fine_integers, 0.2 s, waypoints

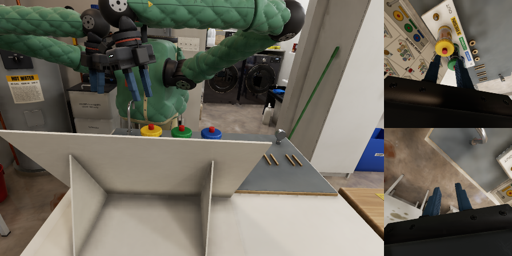R 523 37 1110, 11 -4 -99, 35 94 0, 30. L 649 274 1154, 3 25 -97, -91 41 8, 31. Base. Camera 1135 521 1314, -88 -19 -43, -24 97 6
52336,3681,111042,5394,29740,-324,2989,64892,27438,115404,-16002,24962,3002,3064,0,0,0

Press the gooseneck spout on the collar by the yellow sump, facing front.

50967,9012,111074,5386,29737,-304,2989,62028,31597,117586,-14202,26318,2992,3064,-1,-1,-2
